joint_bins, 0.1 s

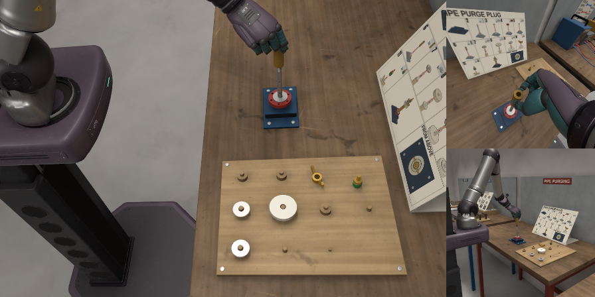R joints -11 32 27 113 97 -48 -22, 527 182 1064, 31 24 -92, 61 -79 0, 9, tips 15 31 124, 16 64 125, 7 45 63, -10 42 56, -22 42 51. Torso joints 803. Base. Camera 519 -558 1689, -13 59 -80, 99 5 -13

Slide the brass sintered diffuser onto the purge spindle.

127 130 127 128 125 128 131 0 128 128 128 128 128 128 128 128 128 128 128 128 128 128 128 128 128 128 128
